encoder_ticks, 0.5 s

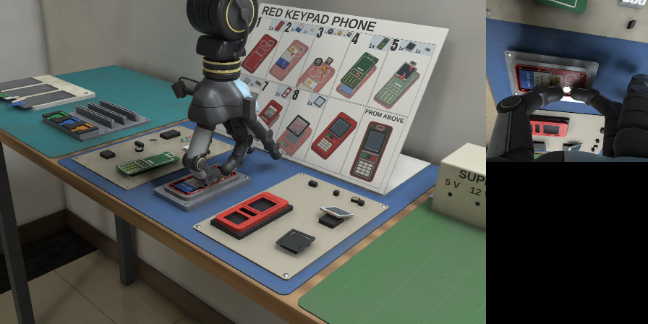R joints 15 48 -5 102 7 30 -10, 692 -231 19, 0 0 -100, 97 -25 0, 11, tips 0 -18 158, 30 118 163, 0 16 160, -30 123 158. Torso joints 583. Camera -11 -569 398, 84 35 -41, 40 -92 3
2221,2598,1989,3209,2126,2384,1936,11,0,-18,158,30,118,163,0,16,160,-30,123,158,583

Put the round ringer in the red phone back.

2219,2578,1987,3212,2123,2400,1938,12,0,-19,158,30,124,158,0,16,160,-30,124,157,583
